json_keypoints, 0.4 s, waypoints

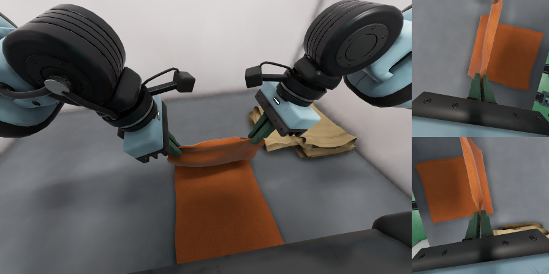R 418 -160 986, 8 26 -96, 99 8 11, 5. L 407 31 986, 13 -30 -95, -99 -7 -11, 5. Base. Head -8 48. Camera 216 -11 1233, 66 -9 -74, -14 -99 0
{"right": {"points": [408.4, -191.3, 1101.8, 405.9, -160.8, 985.1, 430.9, -158.8, 987.8]}, "left": {"points": [392.1, 66.5, 1099.9, 395.2, 30.2, 984.9, 419.6, 31.9, 987.7]}, "base": [0.0, 0.0, 0.000], "head": [-0.139, 0.838]}

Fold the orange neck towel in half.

{"right": {"points": [420.2, -188.8, 1101.7, 420.4, -158.1, 985.3, 440.2, -156.5, 987.4]}, "left": {"points": [401.6, 69.4, 1099.6, 407.5, 33.4, 984.9, 427.3, 34.8, 987.2]}, "base": [-9.1, 0.0, -0.005]}
